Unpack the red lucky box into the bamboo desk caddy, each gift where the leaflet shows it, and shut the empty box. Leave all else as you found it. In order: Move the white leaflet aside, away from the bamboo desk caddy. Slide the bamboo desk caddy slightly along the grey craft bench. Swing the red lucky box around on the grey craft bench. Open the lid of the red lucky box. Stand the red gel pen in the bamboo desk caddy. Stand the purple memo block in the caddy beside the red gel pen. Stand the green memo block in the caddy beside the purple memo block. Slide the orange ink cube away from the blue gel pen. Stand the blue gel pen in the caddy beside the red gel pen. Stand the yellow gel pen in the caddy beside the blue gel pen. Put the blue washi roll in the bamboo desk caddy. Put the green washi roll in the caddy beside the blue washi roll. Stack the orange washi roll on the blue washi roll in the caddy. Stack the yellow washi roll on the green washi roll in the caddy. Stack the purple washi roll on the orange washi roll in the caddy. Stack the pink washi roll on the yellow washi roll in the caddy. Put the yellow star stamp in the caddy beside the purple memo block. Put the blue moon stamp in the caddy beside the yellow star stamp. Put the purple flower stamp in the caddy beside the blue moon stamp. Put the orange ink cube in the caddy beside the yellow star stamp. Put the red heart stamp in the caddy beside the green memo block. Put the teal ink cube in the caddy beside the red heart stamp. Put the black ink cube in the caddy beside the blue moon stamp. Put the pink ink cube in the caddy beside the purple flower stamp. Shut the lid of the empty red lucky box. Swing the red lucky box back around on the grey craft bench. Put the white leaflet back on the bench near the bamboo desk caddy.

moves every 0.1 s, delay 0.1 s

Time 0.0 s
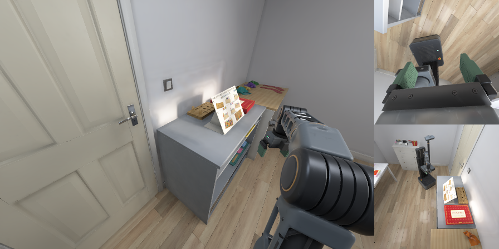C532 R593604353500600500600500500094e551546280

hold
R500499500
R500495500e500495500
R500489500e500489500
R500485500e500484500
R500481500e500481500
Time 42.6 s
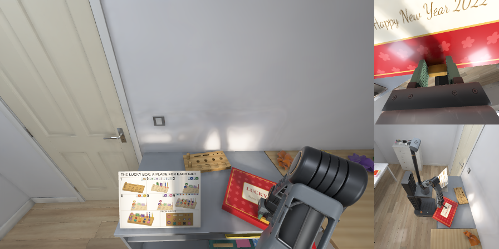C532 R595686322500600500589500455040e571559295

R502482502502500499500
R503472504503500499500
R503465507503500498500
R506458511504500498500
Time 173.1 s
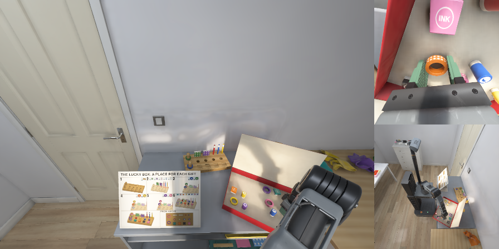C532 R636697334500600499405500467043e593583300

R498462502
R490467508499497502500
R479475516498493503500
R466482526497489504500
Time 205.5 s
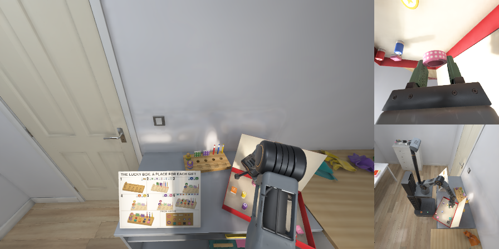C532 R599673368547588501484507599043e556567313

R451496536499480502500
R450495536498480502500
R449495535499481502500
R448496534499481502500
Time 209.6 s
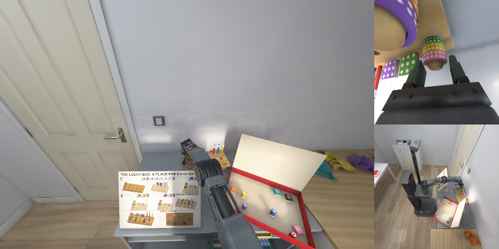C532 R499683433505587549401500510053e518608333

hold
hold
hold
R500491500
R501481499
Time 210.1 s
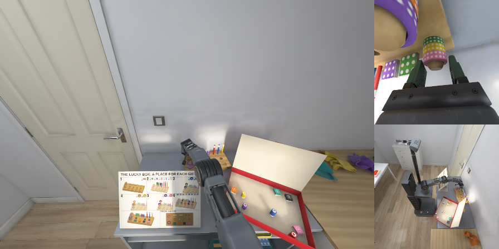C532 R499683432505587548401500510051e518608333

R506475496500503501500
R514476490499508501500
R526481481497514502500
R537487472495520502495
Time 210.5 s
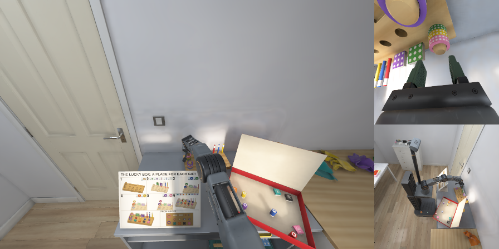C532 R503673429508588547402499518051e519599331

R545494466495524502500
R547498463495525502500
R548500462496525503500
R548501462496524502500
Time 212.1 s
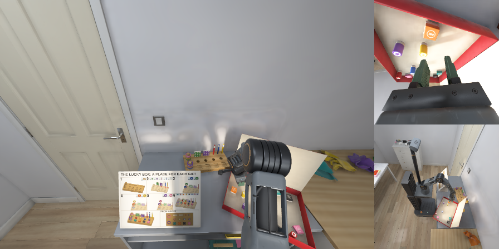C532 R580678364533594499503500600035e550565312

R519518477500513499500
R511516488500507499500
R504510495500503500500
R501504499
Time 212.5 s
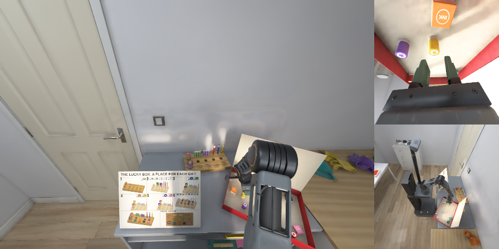C532 R587685356533594493520500598035e556567313

hold
hold
R500510500
R500519500
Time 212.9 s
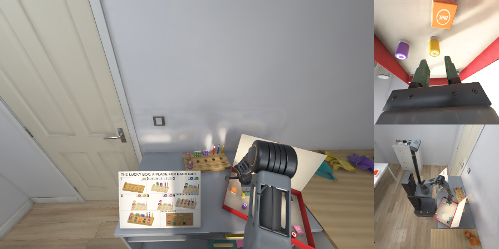C532 R587685356533594493520500598035e557568314

R500520500
R500515500
R500508500
hold
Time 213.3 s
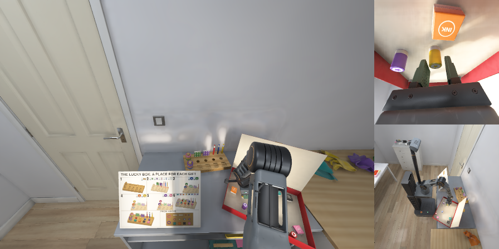C532 R587693356533594493520500598035e558573317

hold
R499500499500500500495
hold
R500500500
hold
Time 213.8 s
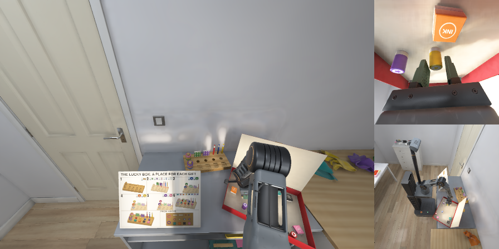C532 R587693356533594493520500598030e558573318

R500500500500500500495
R500500500
R500500500500500500495
hold
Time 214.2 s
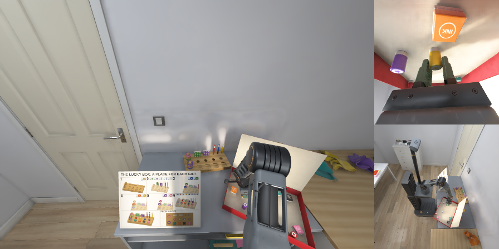C532 R587693356533594493520500598023e558573318

R500500500500500500495
hold
R500500500500500500495
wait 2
R500490500
R500479500
R500469500
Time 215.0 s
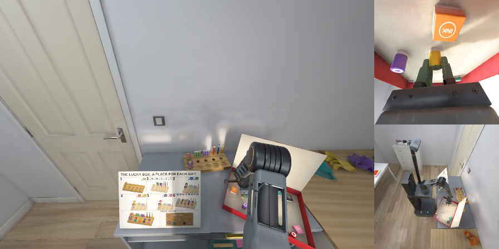C532 R587690356533594493520500598023e557570315

R500464501
R496466506499497500500
R491473514499493500500
R483481528499488500500
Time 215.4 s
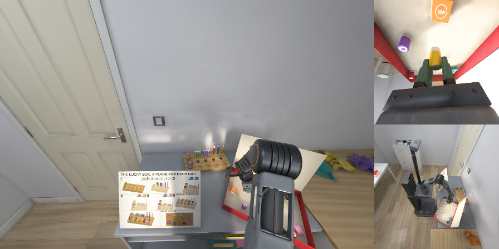C532 R586678357533594493518500598023e555564310

R475488538499483500500
R470494544499480501500
R467498546500479501500
R466500547500478500500
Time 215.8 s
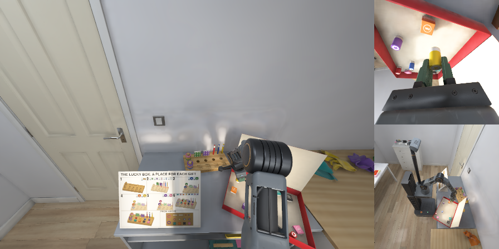C532 R575672374533594501491502600023e548566314

R465501547500478500500
R465503547500479500500
R465504547501479500500
R465505547501479500500
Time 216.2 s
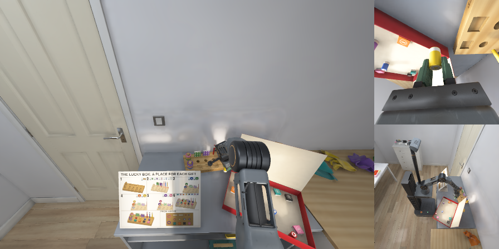C532 R562672392532594509464503593023e542573320

R466506547501479500500
R466507548502478501500
R467509546502478501500
R470513541502480501500
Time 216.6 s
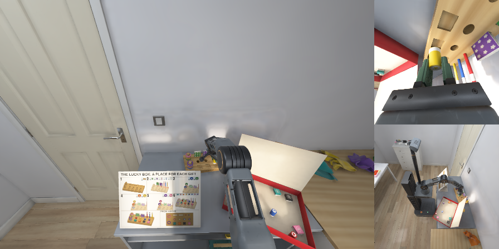C532 R547675412527594519437502577023e536586328

R476518533502483501500
R485519521502488500500
R493518510501494500500
R498511503
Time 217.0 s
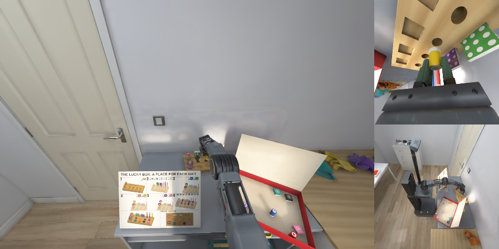C532 R536682426520594527419501558023e533604334

hold
R501500500
hold
hold
R500503500
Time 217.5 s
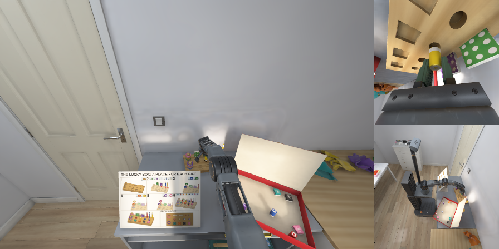C532 R535684426520594528419500558023e533605335

R500506500
R500507500
R500505500
R500504500
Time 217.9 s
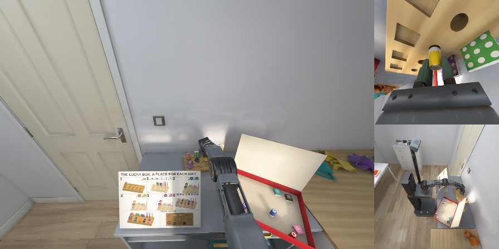C532 R535686426520594528419500558023e533606335

R500504500
hold
hold
hold
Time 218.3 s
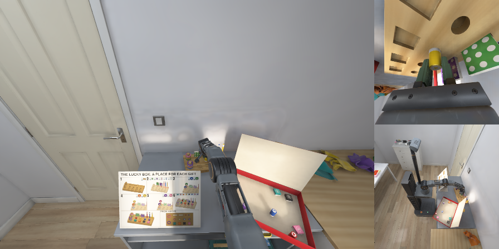C532 R535688426520594528419500558023e533607335

R500503500
R500507500
R500509500
R500508500500500500510
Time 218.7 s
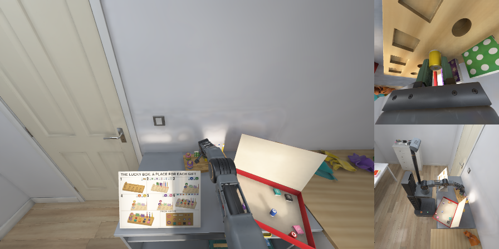C532 R535690426520594527419500558023e533608335

R500505500500500500508
R500501500
hold
hold
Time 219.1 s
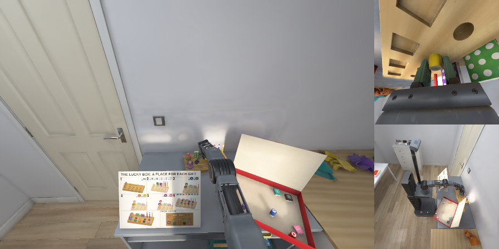C532 R535691426520594527419500558033e532610335

hold
hold
hold
R500491500
R500481499
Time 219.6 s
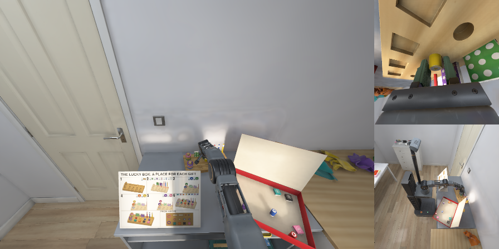C532 R535691426520594527419500558031e532610335

R502472496500502500500
R506471491499506499500
R516474480498513498500
R525481468497519498504
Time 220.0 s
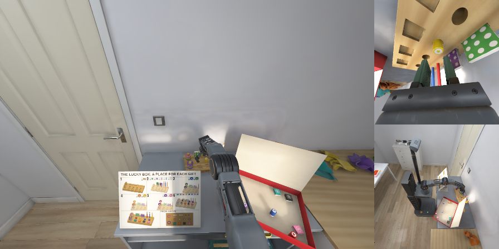C532 R539678422524594524425502566031e533597332

R532487459497524497500
R537492455497526496500
R539495454498527496500
R541497453498527497500
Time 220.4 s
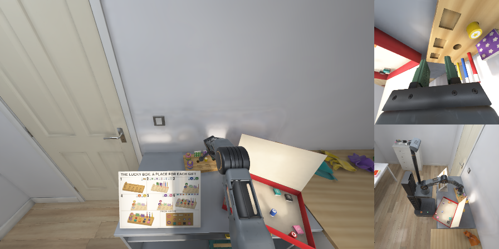C532 R551674406534593513449507586035e536585328

R542498454498526497500
R543499455498525497500
R543500456498525497500
R543501456498526497500
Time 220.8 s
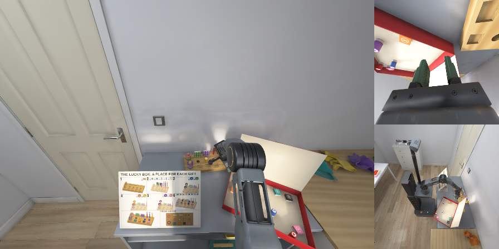C532 R569673387539592497485510598035e543576322

R543501456498526496500
R543502456499525496500
R542503455500525496500
R541503455501526496500
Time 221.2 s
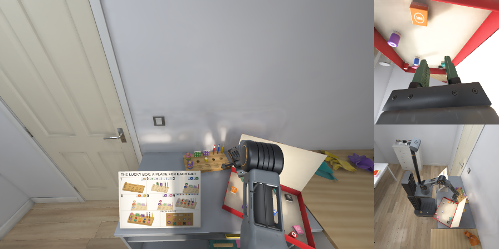C532 R587674368540590481523511597035e552572318

R540503455501526496500
R539504454501526496500
R537506453501526496500
R535509453501525495500
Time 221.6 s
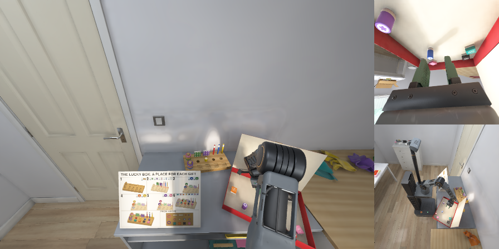C532 R606676346534588467562506578035e565569311

R530512456501523495500
R525515462501520496500
R516516474500514497500
R509515486500508498500
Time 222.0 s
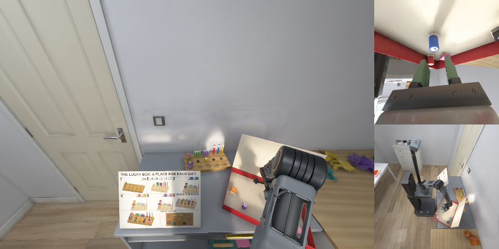C532 R616681331528587459581501559035e572570308

R503510495
hold
hold
hold
R499509500
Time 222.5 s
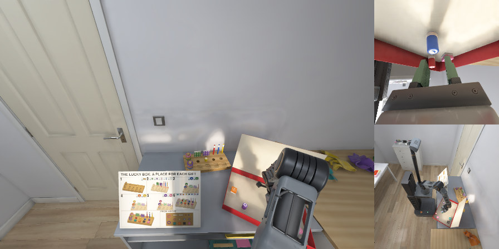C532 R618684329527587458584500555035e575573308

R498519500
R498520500
R499515500
R500508500
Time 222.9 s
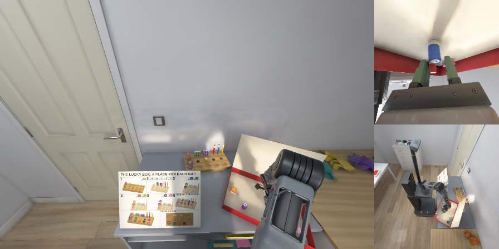C532 R617690329527586458584500555035e576576311

hold
hold
R500499500500500500495
R500500500
hold
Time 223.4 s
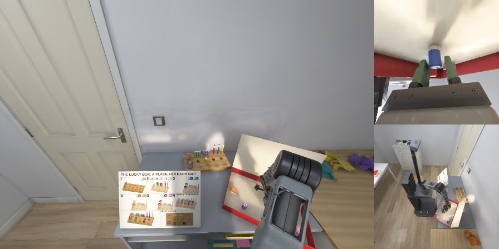C532 R617692329528587458584500555035e577578312

hold
R500500500500500500495
hold
R500500500500500500495
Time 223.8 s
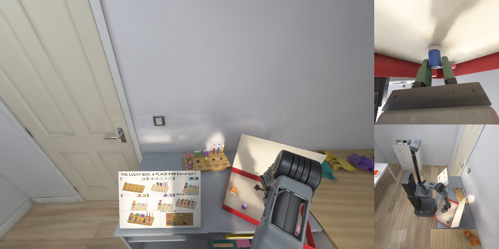C532 R617692329528587458584500555025e577578312

hold
hold
R500499500500500500495
hold
hold
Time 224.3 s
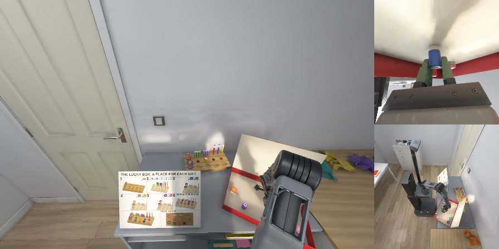C532 R617692329527587458584500555023e577578312

hold
R500490500
R500479500
R500468500
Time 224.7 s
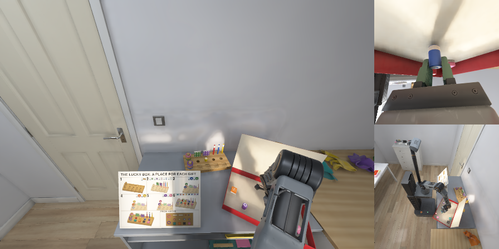C532 R617689329528587458583500555023e577577311

R499463501499499500500
R495467508499496501500
R489475518499491501500
R482483533499484501500
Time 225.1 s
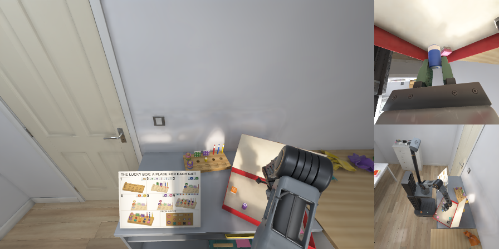C532 R615674333530587460579501561023e570567306

R476488543499479501500
R471492549499476501500
R469496550499475500500
R467498550500475500500
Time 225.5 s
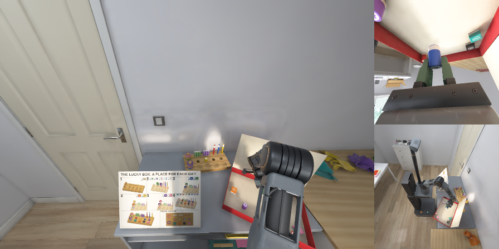C532 R605670350539586468558503581023e563567310

R465499549500476500500
R464499549500476500500
R463500548500476499500
R463501548500476499500
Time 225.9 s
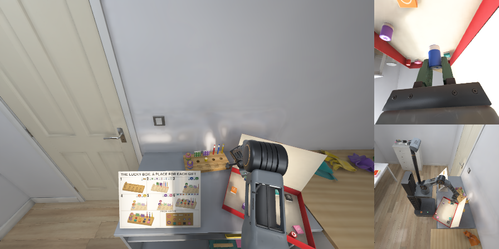C532 R590670371549586484526504597023e553570316

R463501548500476499500
R463501549501477499500
R462502549501477500500
R463504549501477500500
